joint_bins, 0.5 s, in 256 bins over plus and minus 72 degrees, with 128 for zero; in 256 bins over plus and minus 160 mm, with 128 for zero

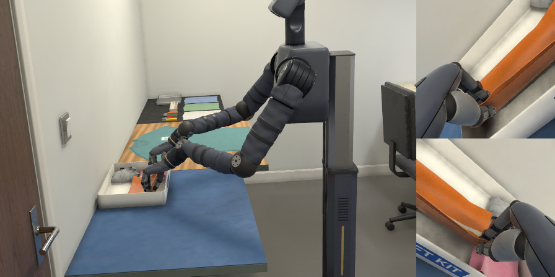R joints 34 33 -52 85 15 -47 43, 630 -179 55, 19 2 -98, 97 13 19, 0, tips 13 37 126, 17 53 126, 4 51 126, -13 47 122, -28 49 110. L joints 31 7 -50 77 -13 -61 49, 622 34 47, 23 9 -97, -97 7 -23, 0, tips 14 -36 125, 19 -51 126, 4 -51 127, -13 -47 122, -28 -49 109. Torso joints 791. Base. Camera 247 1873 748, 7 -96 -26, -100 -6 -6

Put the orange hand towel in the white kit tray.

128 128 128 128 128 128 128 71 126 96 135 130 154 132 128 146 130 128 144 128 128 143 128 128 128 128 128 128 128 128 73 126 158 135 129 103 132 127 107 130 128 113 128 128 114 128 128 128 128 128
